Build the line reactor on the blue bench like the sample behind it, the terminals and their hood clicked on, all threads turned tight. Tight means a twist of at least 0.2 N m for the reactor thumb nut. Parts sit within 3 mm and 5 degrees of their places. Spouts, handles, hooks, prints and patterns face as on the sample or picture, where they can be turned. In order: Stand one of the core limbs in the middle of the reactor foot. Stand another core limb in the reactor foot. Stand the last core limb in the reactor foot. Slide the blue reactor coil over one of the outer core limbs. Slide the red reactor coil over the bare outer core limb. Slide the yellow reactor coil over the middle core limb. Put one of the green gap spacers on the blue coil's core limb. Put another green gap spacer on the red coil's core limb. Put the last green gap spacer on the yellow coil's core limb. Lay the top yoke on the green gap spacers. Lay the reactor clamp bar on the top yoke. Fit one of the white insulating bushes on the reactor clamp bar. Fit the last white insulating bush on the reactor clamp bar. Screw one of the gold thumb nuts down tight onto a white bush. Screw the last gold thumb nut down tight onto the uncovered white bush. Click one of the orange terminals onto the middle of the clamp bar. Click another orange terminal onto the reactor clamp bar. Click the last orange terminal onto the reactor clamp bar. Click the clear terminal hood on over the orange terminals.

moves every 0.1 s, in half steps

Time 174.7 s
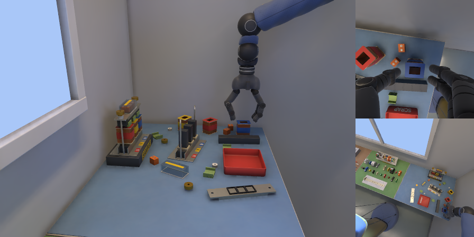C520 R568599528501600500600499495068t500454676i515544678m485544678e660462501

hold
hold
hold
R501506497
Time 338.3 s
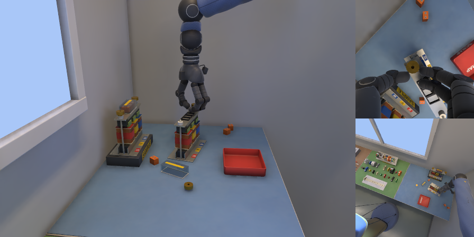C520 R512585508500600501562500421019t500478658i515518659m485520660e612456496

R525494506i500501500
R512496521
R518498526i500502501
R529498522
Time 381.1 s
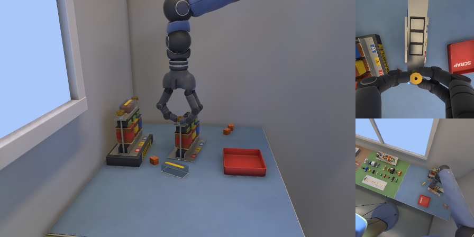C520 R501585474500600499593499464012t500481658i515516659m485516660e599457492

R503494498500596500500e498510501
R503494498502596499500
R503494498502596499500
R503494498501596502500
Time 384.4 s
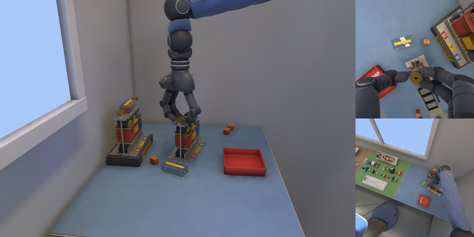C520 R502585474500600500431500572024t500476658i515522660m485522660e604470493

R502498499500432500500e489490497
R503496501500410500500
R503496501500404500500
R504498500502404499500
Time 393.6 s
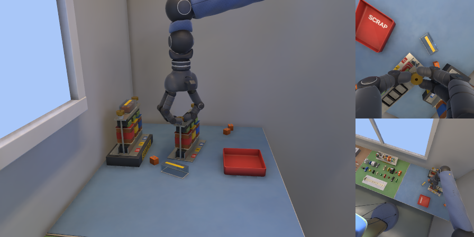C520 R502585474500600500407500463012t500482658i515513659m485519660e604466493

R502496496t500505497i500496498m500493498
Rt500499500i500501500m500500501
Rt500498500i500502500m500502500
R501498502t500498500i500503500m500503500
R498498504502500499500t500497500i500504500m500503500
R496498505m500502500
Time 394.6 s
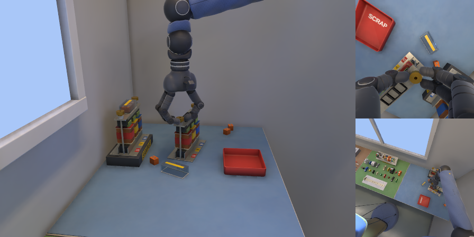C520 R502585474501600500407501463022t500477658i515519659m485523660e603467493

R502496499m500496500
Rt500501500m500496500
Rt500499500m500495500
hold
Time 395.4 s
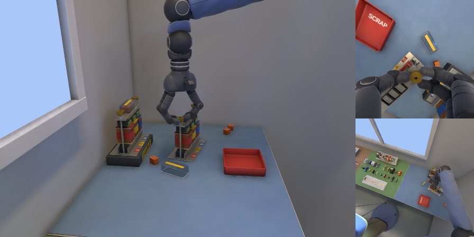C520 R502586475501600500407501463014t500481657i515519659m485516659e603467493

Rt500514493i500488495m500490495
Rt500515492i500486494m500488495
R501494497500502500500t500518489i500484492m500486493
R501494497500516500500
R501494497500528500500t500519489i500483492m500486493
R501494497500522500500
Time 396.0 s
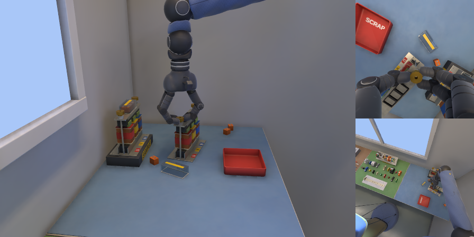C520 R502586475501600500404501473013t500482658i515519659m485514659e603467493

hold
hold
R501496495500514500500e489498497
R501496495500524500500
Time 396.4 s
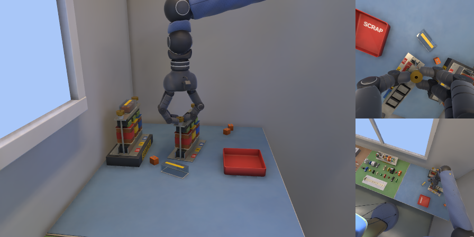C520 R502586475501600500403501477012t500482658i515519659m485513658e603467493

R500496496500518500500
Rt500519488i500482491m500491495
hold
hold
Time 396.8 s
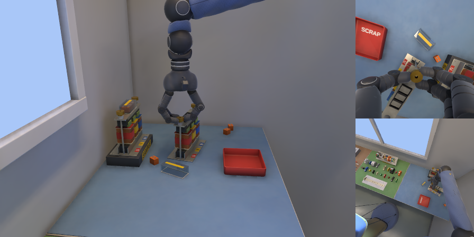C520 R502586475501600499401501487011t500482658i515519659m485512658e603467493

R501496495502512499500
R501496495502520499500
R499496494500514500500
R499496494500506500500
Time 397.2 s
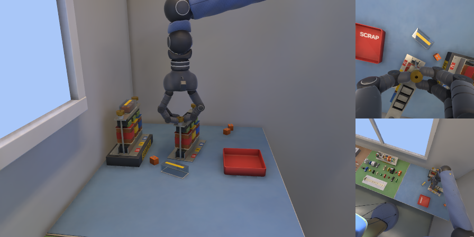C520 R502586475501600499400501495011t500482658i515519659m485512658e603467493

hold
hold
R500496496500510500500
R500496496500518500500
hold
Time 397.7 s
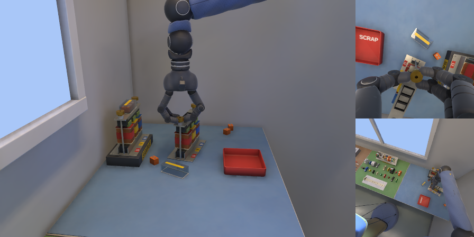C520 R502586475501600499400501501012t500482658i515519659m485512658e603467493

R500496496
hold
hold
R500496496502516499500
R500496496502528499500
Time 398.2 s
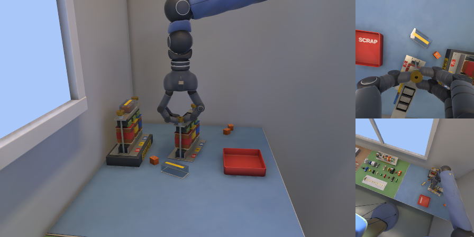C520 R502586475501600499400501507011t500482658i515518659m485513658e603468493

R500496496500520500500
hold
hold
R501496497500516500500
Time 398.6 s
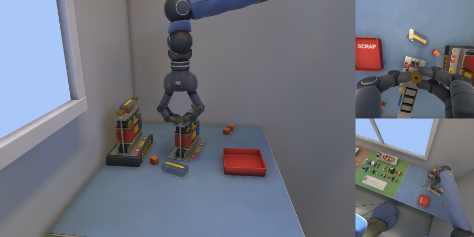C520 R502586474501600499401501515011t500482658i515517659m485514658e603468493

R501496497500528500500
R501496497500520500500
hold
hold
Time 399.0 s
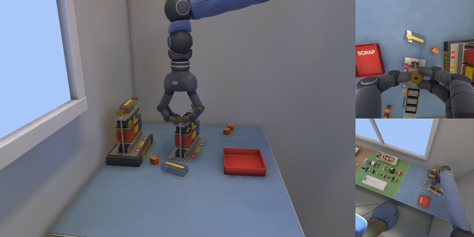C520 R502586474500600499404500527011t500482658i515516659m485515659e604469493

R500496500500508500500
R502496499500514500500
R502496499500512500500
hold
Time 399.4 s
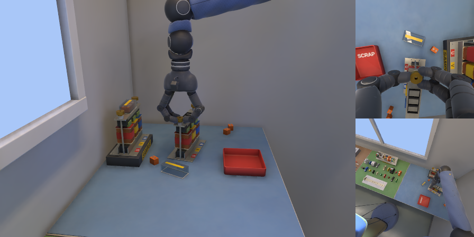C520 R502586474500600500405500532012t500482658i515516659m485516659e604469493

hold
R500494500t500515491i500489494m500490496
R500492500t500505497i500496498m500496499
R502490499t500499500i500501500m500501500
R502488499t500498500i500502500m500502500
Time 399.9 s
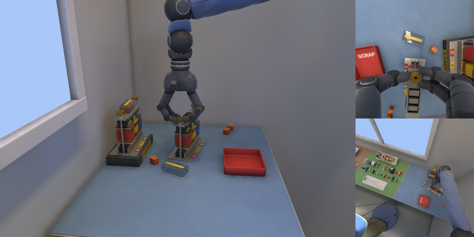C520 R502585474500600500406500533015t500479659i515517660m485517659e604469493

R502488499t500498499i500503499m500503499e492490498
R502486499t500497499i500504499m500504499e495482499
R503480498t500496499i500505499m500505500e493480500
R503476498i500505500m500504501e493484500
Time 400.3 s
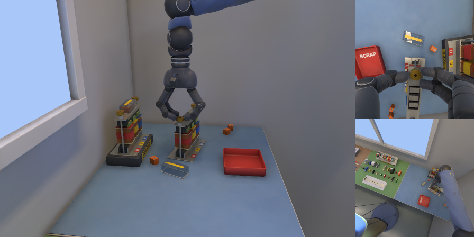C520 R502583474500600500406500534023t500476658i515521659m485521659e603465493

R497476495500492500500t500499500i500503501e492488498
R491480493500482500500i500501501e488492495
R488486491500472500500m500501501e480486493
R485488490500466500500e472472491
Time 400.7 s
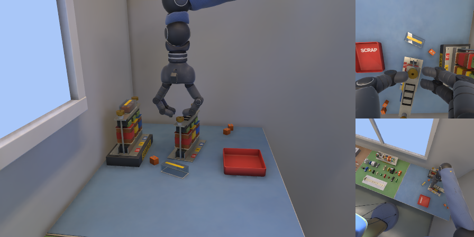C520 R499579473500600499402500518026t500475658i515524660m485523660e602462493

R485488490500466500500
R485490490502466499500e470472488
R485496490502464499500e469476491
R483494491500464500500e476490491
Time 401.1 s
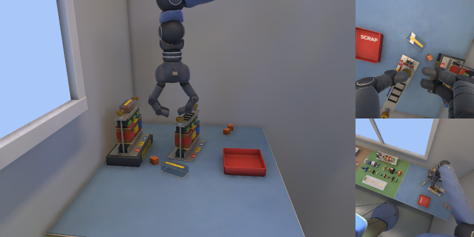C520 R495578472501600500400501491026t500475658i515524660m485523660e596455490

R486498492500466500500e479496492
R485498490500466500500
R483496491501466502500
R483500491501466502500
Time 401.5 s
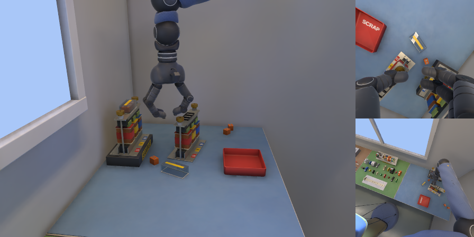C520 R492578471501600500405501468026t500475658i515524660m485523660e592454489

R485502490500464500500
R484504489500464500500
R485510490500466500500
R483514491500466500500e471500487
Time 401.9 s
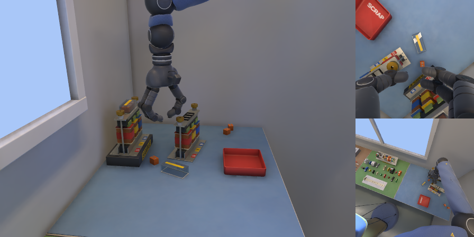C520 R487581469501600499419501441026t500475658i515524660m485523660e587454487

R483522491501466502500
R485534490501466502500
R485556490501466502500
R483576491501466502500e463548480
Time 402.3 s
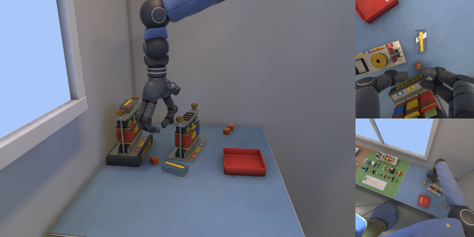C520 R483592468501600500438500422026t500475658i515524660m485523660e581456483

R486588492500466500500
R488590491500468500500
R491574493501478502500
R496554493502486503500
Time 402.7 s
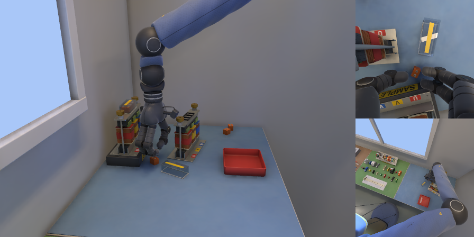C520 R481610467501600500455501411026t500475658i515524660m485523660e574467478

R500526496
R502506496501498502500
hold
hold
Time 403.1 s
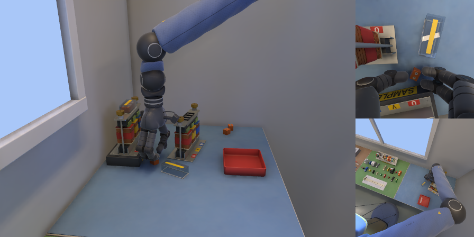C520 R480613467500600500457500410026t500475658i515524660m485523660e573469478

R501504497
R501514497
R502518499
R502516499
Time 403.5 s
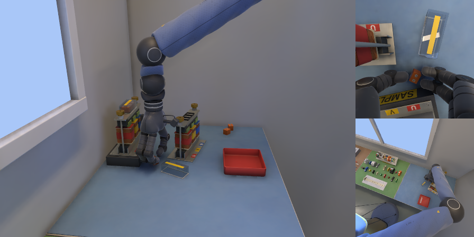C520 R480616467500600500457501410026t500475658i515524660m485523660e572471477

R502512499
R503506498500500500500
hold
R501496497
hold
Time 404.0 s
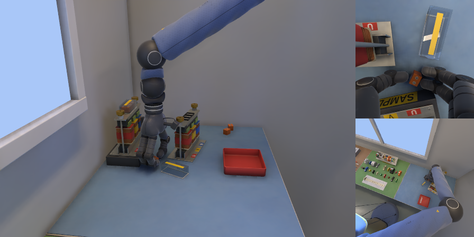C520 R480618467501600500457500410026t500475658i515524660m485523660e572472477

hold
Rt500504501i500496500m500496500
Rt500505501i500495500m500495500
Ri500495500m500495500
Rt500504500i500495500m500495500
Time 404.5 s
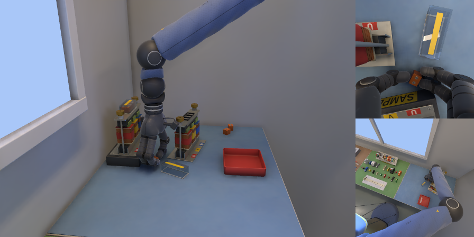C520 R480618467501600500457500410018t500479659i515520660m485519660e572472477

Ri500495500m500495500
Rt500500499i500495500m500499500
Rt500498499i500495500
Ri500495500
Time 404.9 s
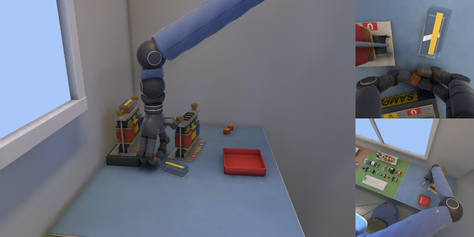C520 R480618467501600500457500410014t500480659i515514660m485518661e572472477

Ri500495500
Ri500495500
Rt500504499i500498499m500497499
Rt500513494i500493495m500490495
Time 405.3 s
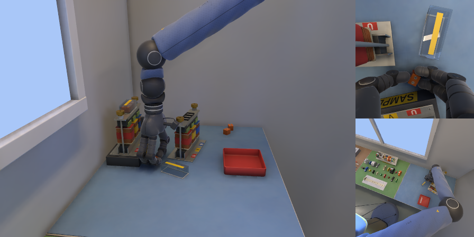C520 R480618467501600500457500410012t500479658i515509660m485517660e572472477

Rt500519490i500488492m500484492
Rt500520488i500487492m500482490
Rt500520488i500491496m500479489
Rt500520488i500496500m500477488
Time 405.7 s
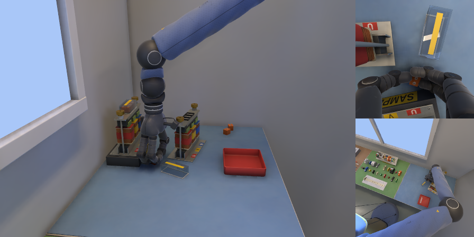C520 R480618467500600500457500410003t500483658i515499654m485518661e572472477

Rt500519488i500498502
Ri500499502m500476486
Rt500519486m500475485
Rt500515490i500499501m500480490
Rt500505497m500493497
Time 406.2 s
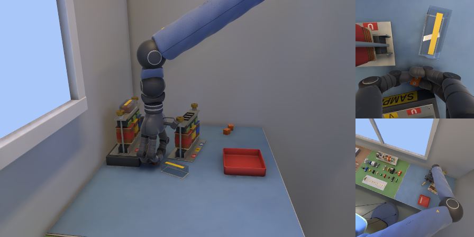C520 R480618467500600500457500410002t500484659i515498654m485519662e572472477

Rt500499500i500501500m500501500
Rt500498500i500502500m500502500
Rt500498500i500503500m500503500
hold
hold
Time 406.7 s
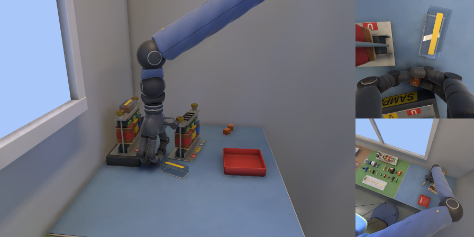C520 R480618467501600500457500410007t500482659i515500654m485521662e572472477

hold
Rt500501500i500505502m500497500
Rt500502500i500510504m500494499
Ri500511504
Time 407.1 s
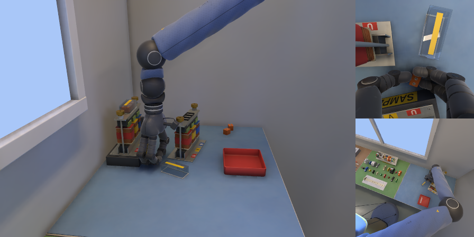C520 R480618467501600500457500410009t500482659i515507657m485519662e572472477

Rm500495498
Rt500502499m500495498
Rt500499499i500505501m500498498
Ri500505501m500498497
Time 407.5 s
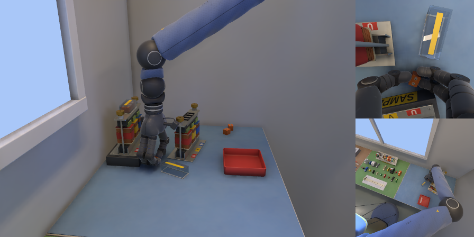C520 R480618467501600500457500410013t500481659i515514659m485518661e572472477

Rt500499499i500504501m500498497
Rt500500499i500502501
R504496495
R508496493500498500500e493502497
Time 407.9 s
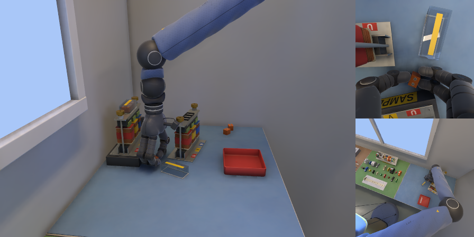C520 R480618466501600500457500410015t500480658i515517660m485518660e572472477

R508498493m500498499e495498496
R505496497500498500500
hold
hold
Ri500496500m500499500
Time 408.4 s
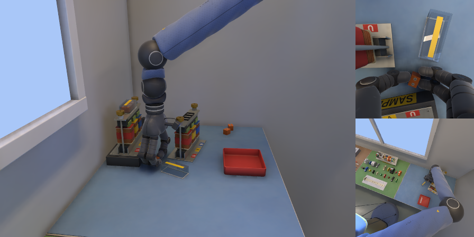C520 R481618466501600500459500409015t500480658i515517660m485518660e572471477

Ri500495500m500500501
hold
Ri500495500
Ri500495500m500500499
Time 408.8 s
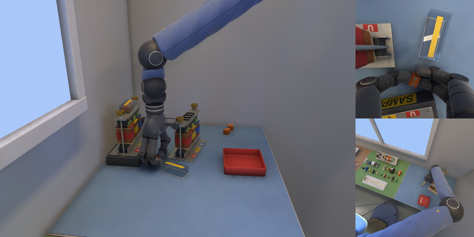C520 R481618466501600500459500409013t500480658i515512660m485518661e572471477

Ri500495500
Rt500504499i500498499m500496498
Rt500511495i500494496m500490496
Rt500517490i500489492m500484492
